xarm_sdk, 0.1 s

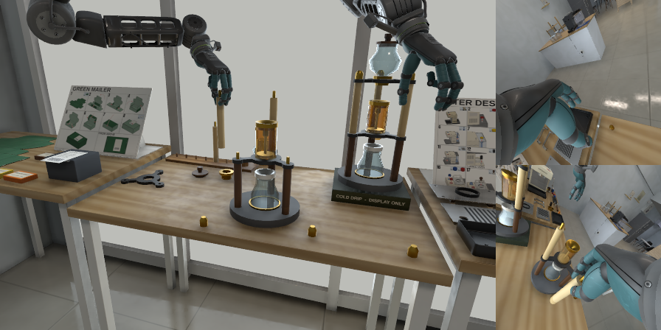R 25 51 1043, 5 1 -100, 98 18 6, 14, tips 15 31 124, 24 59 126, 5 61 125, -10 43 56. L 449 327 1073, 0 -1 -100, -100 1 0, 69, tips 15 -5 125, 24 -89 126, 6 -89 125, -10 -40 66. Base. Camera 859 -290 1146, -84 44 -32, 46 89 1
right.set_servo_cartesian([25.1, 50.5, 1042.6, 176.8, -0.3, 100.5])
right.set_gripper_position(120)
right.move_thumb(14.7, 31.4, 124.2)
right.move_index(24.1, 59.1, 125.5)
right.move_middle(5.5, 60.7, 125.0)
right.move_ring(-9.8, 42.7, 55.8)
left.set_servo_cartesian([449.4, 326.9, 1073.3, 179.9, -0.4, -90.3])
left.set_gripper_position(614)
left.move_thumb(15.0, -4.7, 124.6)
left.move_index(24.1, -89.3, 125.7)
left.move_middle(6.3, -88.9, 125.3)
left.move_ring(-9.9, -40.3, 66.0)
base.move(0.0, 0.0, 0.0)

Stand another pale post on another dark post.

right.set_servo_cartesian([85.9, 47.8, 1058.6, 176.8, -0.3, 88.8])
right.set_gripper_position(3)
right.move_thumb(17.5, 50.5, 117.4)
right.move_index(21.9, 48.3, 121.7)
right.move_middle(5.3, 51.4, 121.2)
right.move_ring(-9.8, 42.3, 56.2)
left.set_servo_cartesian([449.7, 326.6, 1073.6, 179.9, -0.4, -90.3])
left.move_thumb(15.1, -4.8, 124.6)
left.move_index(24.0, -89.7, 125.6)
left.move_middle(6.3, -89.4, 125.3)
left.move_ring(-9.9, -40.3, 66.1)
base.move(0.1, 0.1, 0.0)
